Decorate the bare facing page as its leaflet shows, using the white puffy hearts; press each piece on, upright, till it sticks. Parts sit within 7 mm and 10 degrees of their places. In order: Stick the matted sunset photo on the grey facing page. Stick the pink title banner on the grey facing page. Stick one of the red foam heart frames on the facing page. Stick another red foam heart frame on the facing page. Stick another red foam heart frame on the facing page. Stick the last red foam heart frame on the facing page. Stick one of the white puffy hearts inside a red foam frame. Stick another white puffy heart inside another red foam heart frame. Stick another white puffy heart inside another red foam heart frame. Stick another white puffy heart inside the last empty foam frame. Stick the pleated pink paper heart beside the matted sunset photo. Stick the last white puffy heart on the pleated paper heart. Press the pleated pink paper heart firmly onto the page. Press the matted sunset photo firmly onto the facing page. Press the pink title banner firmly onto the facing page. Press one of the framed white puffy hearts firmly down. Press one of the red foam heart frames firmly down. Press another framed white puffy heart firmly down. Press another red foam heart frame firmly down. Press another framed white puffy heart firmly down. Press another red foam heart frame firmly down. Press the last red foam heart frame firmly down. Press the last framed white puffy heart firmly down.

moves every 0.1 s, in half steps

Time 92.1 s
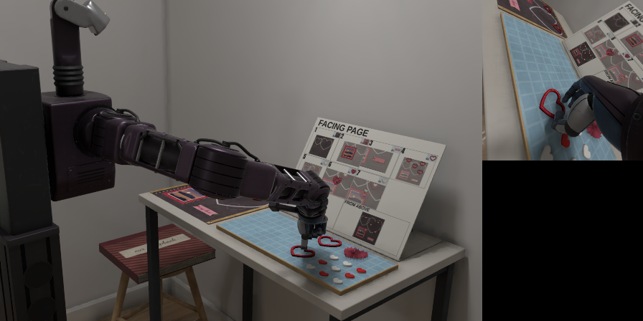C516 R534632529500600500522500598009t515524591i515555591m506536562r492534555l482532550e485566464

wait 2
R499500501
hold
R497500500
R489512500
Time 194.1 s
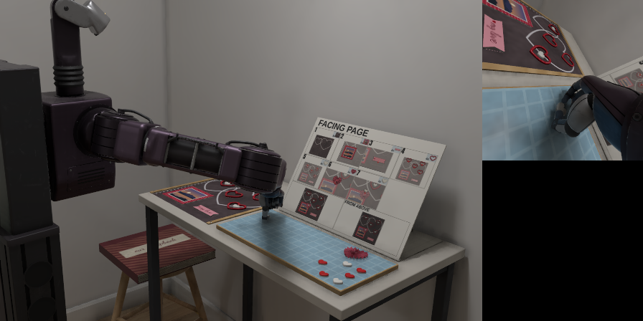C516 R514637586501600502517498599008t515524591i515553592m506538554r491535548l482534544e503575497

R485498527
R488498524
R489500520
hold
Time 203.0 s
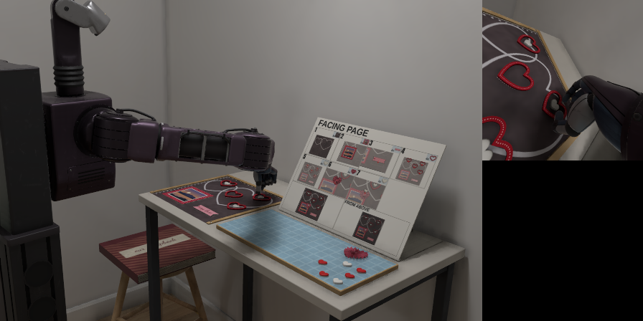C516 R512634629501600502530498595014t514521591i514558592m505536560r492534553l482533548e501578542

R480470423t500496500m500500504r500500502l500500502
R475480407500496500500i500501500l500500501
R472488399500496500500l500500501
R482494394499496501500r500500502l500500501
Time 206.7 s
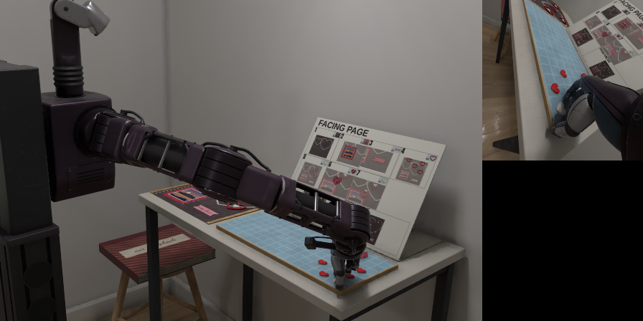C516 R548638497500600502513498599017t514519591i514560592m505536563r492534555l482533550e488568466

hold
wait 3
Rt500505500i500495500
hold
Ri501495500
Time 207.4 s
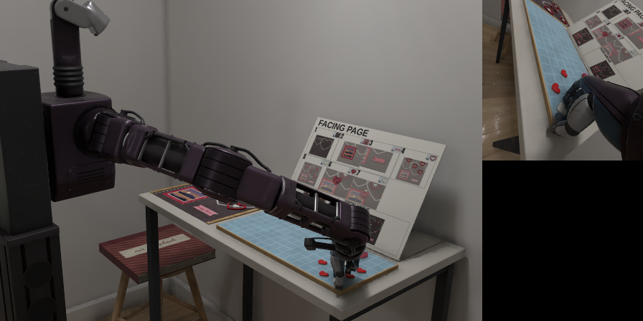C516 R548638497500600502513498599012t514522591i514557592m505536563r492534555l482533550e488568466

Ri501495500
Ri501495500
Rt500502500i500495500
Rt501503500i500499500
Rt501499499
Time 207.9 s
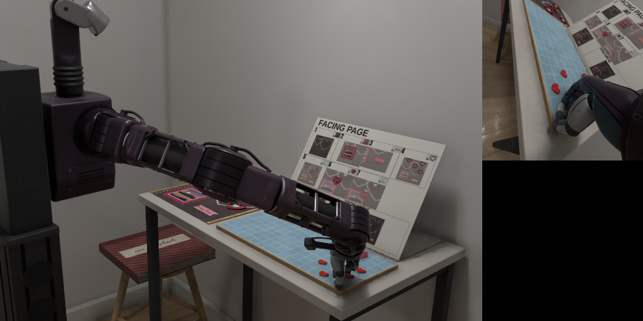C516 R548638497500600502512498599008t514524591i515553592m505536563r492534555l482533550e488568466

Rt501502498i501496498m500500499r500500499l500500499
Rt500503498m500500497r500500497l501500498
Ri501495498
Rt500504499m500500497l501500498
R499498501m500500497r500500498l500500498
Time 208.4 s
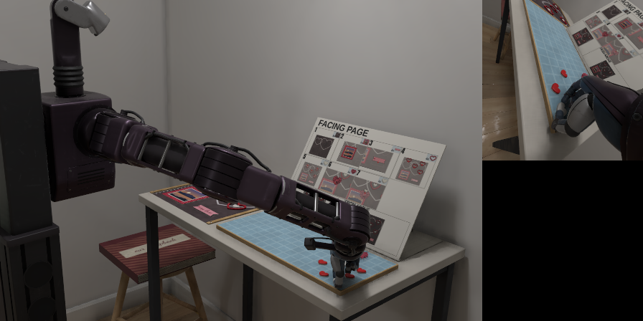C516 R548638497500600502513498599008t515524590i515553592m505536560r492534553l483533548e488568466

R499496501r500500498
R499494501m500500497r500500498l500500498
R499492501
R499490501m500500498r500501498l500501498
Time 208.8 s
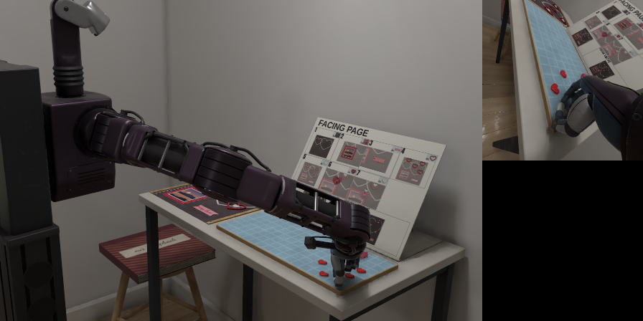C516 R548638497500600502512498599008t515524591i515553592m505536556r492534551l482533546e487568466

hold
Ri500495498m500501498
hold
Rr499501499l500501499
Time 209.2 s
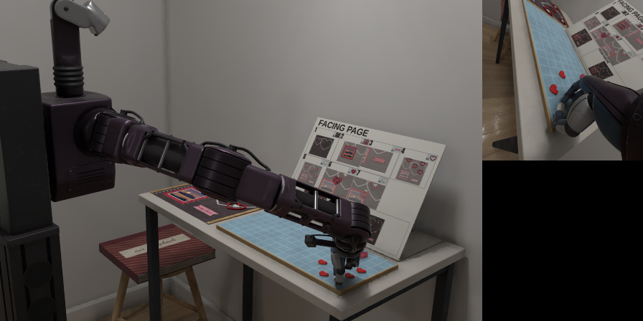C516 R548637497500600502513498599008t515524591i515553592m505537554r492534549l482534544e487568466

hold
R496498504
R495496509
R492494514
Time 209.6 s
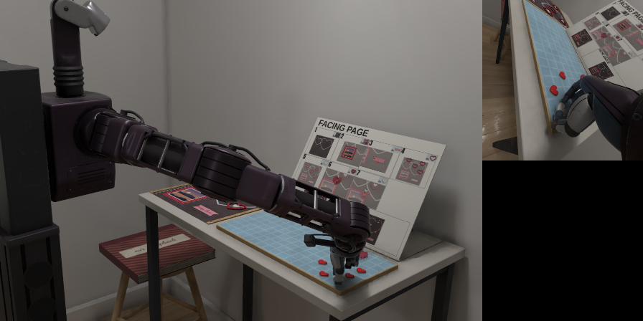C516 R548637498500600502513498599008t515524591i515553592m505537554r491535548l482535544e487568465

R489494520
R488496524
R487498529
R485498533
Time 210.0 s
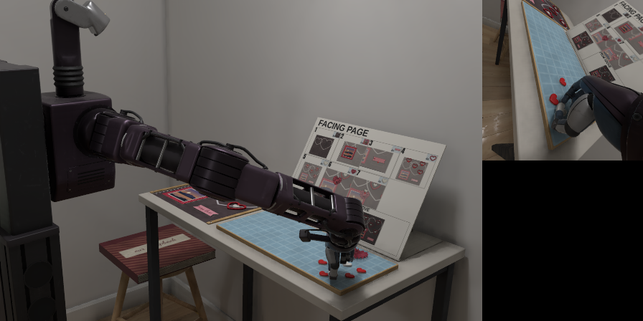C516 R546636502500600501513498599008t515524591i515553592m505537554r491535548l482535544e486567464

R484498537
R480500542
R479500546
R477498550
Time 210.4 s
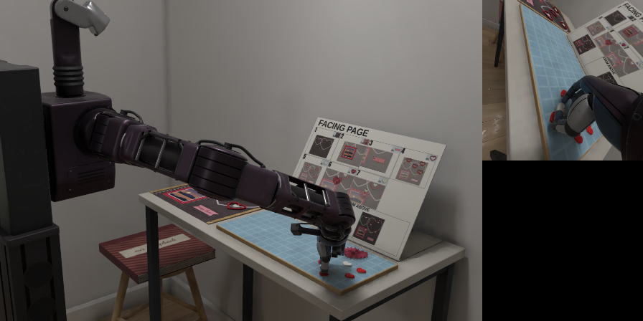C516 R542636509500600501513499599008t515524591i515553592m505537554r491535548l482535544e485567464

R475498556
R473500557
R472500559
R472498562
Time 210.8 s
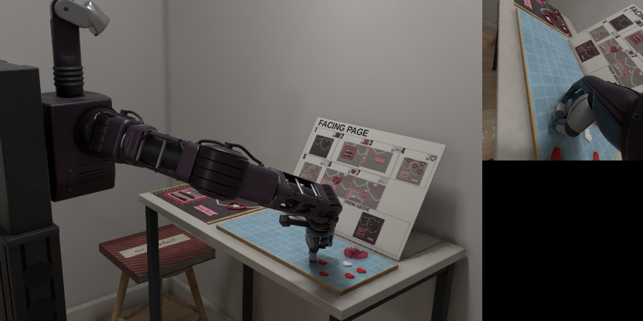C516 R537636522500600501512499599008t515524591i515553592m505537554r491535548l482535544e486567464

R472498562
R472498562
R472500562
R472500562
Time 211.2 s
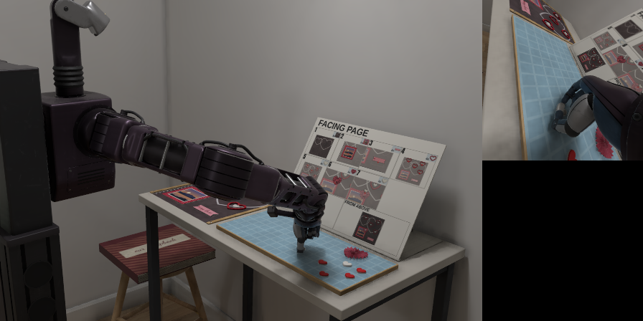C516 R531636535500600501513499599008t515524591i515553592m505537554r491535548l482535544e488568467

R472500562
R472498562e518502522
R472498562e520500525
R472500562e521502528
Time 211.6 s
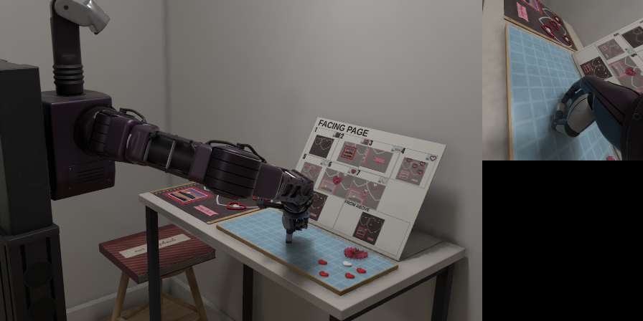C516 R526636548500600501513499599008t515524591i515553592m505537554r491535548l482535544e492569472

R472500562500502500500e519506529
R472500562e521508533
R469500562501500499500e521506536
R470500560
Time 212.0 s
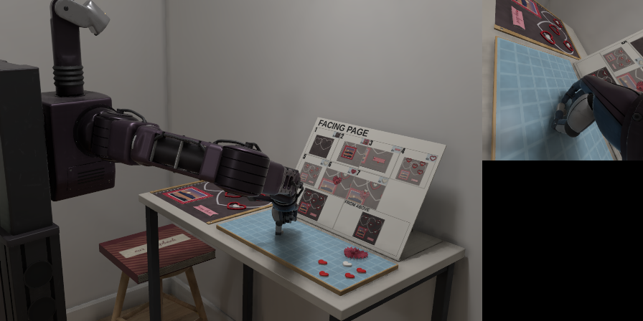C516 R520637560500600502513498599008t515524591i515553592m505537554r491535548l482535544e496570479

R470500560
R473500560
R475500556
R476500552
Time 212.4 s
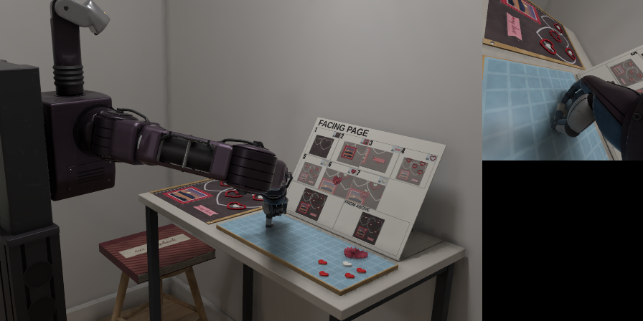C516 R515637572501600502513498599008t515524591i515553592m505537554r491535548l482535544e500572487

R477500547
R477500544
R480500539
R483500536
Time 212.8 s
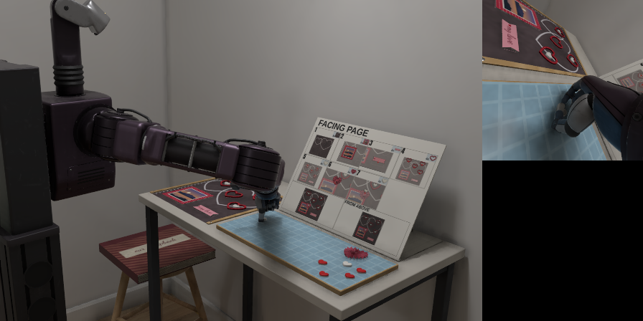C516 R511637582501600502513498599008t515524591i515553592m505537554r491535548l482535544e503574494

R485500530
R487500526
R486500523e506496522
R492498517e505494515
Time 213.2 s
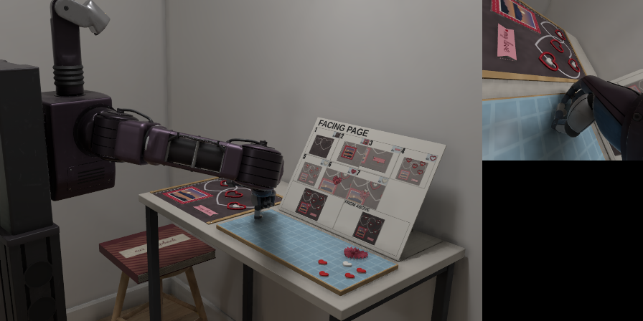C516 R508637587501600502513498599008t515524591i515553592m505537554r491535548l482535544e504574500

R495498509
hold
hold
hold
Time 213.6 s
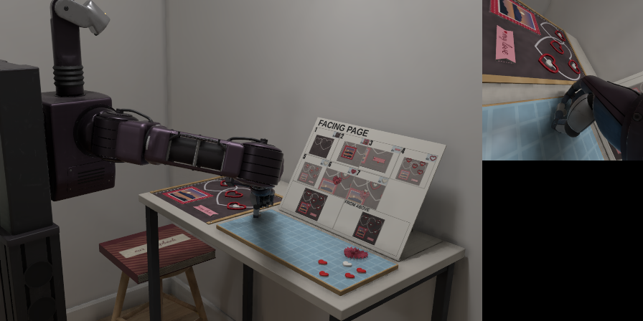C516 R508637588501600502513498599008t515524591i515553592m505537554r491535548l482535544e504574501

R497500506
R495500511
R492500517500502500500
R491498521
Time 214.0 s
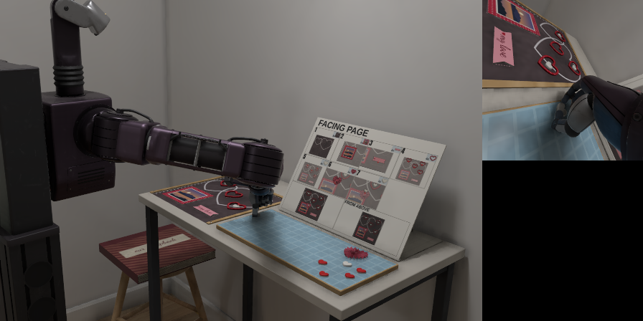C516 R507637591501600502514498599008t515524591i515553592m505537554r491535548l482535544e505574503

R489498526
R489500529
R488500533
R484500537500502500500
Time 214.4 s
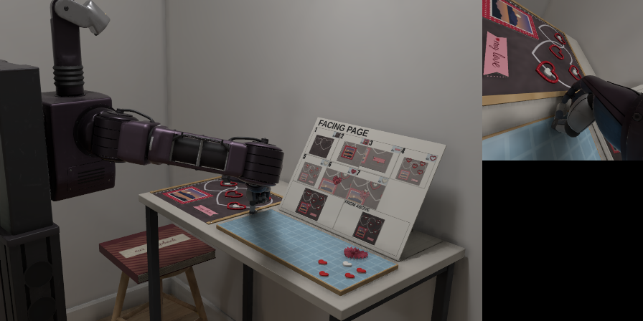C516 R506637596500600502514498599008t515524591i515553592m505537554r491535548l482535544e505576508

R483500541
R481500546t500504497
R481500549
R482500551
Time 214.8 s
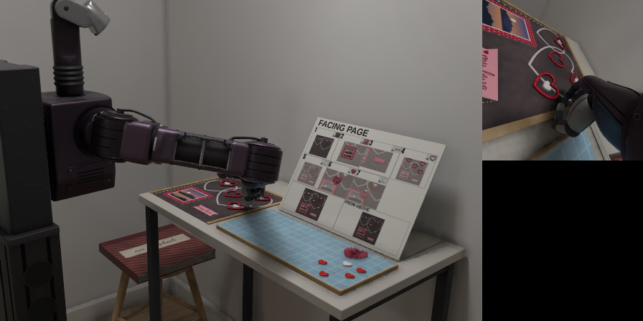C516 R502638607500600502515498599008t515524590i515553592m505537554r491535548l482535544e506577517

R480500553501502499500
R479500551
R479500551
R480498553
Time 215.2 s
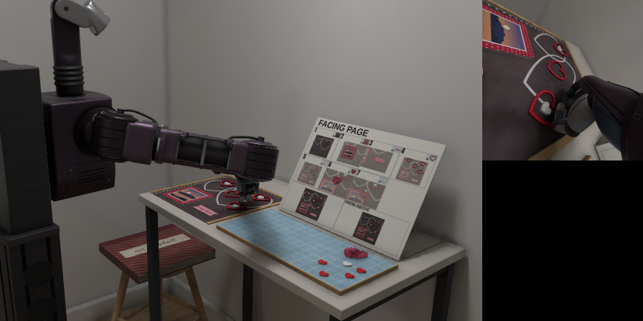C516 R498638618501600502516498599008t515524590i515553592m505537554r491535548l482535544e504579528

R480498553500502500500e490498554
R482500551
R480500550
R480500547
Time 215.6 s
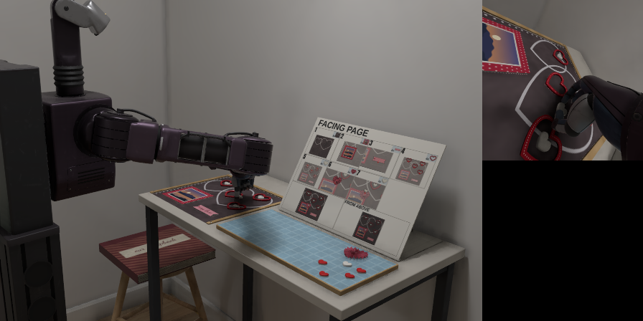C516 R495638627500600502516498599008t515524590i515553592m505537554r491535548l482535544e502580539

R483500544
R484500540
R485500536501502499500
R487500531
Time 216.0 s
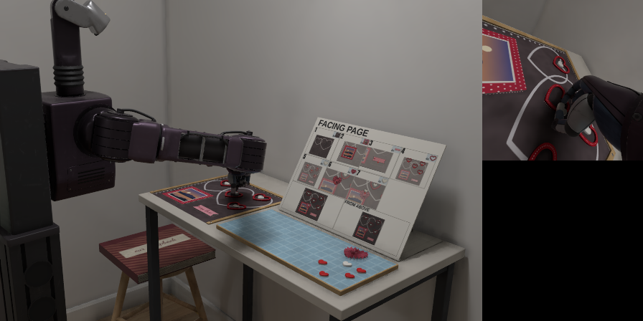C516 R492638637501600502517498598008t515524590i515553592m505537554r491535548l482535544e499581547

R488502527
R489504523500500500500
R491506519
R493506513
